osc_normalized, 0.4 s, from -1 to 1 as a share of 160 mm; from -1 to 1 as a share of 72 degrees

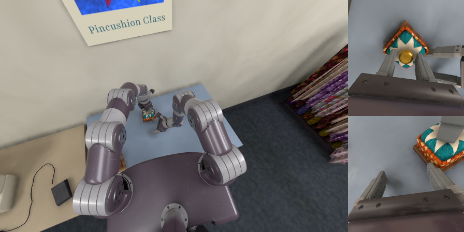R 462 39 20, 31 74 -60, 92 -39 0, 93. L 566 56 75, 1 0 -100, -84 -55 0, 44. Base. Camera 10 -15 882, 50 -11 -86, -22 -98 0

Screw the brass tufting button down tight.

[0.000, 0.000, 0.000, 0.000, 0.000, 0.000, -0.99, 0.001, -0.003, -0.001, -0.003, 0.000, 0.314, 0.06, 0.000, 0.000, 0.000]
